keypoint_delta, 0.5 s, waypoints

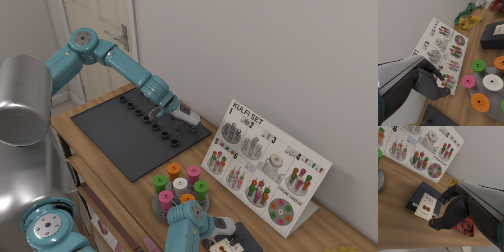R 91 932 545, 0 100 0, 95 0 32, 55, tips 15 12 124, 21 82 125, 4 82 126. L 5 856 890, 0 100 -1, -100 0 -1, 15, tips 15 -26 124, 15 -67 125, 7 -44 74. Base. Camera 1083, 0 67 74, 100 -1 0

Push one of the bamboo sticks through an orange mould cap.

R500500500496500498504500501t500500500i500500500m500500500 L505542701494499497502500508t500501500i500499500m500500500 B500500500
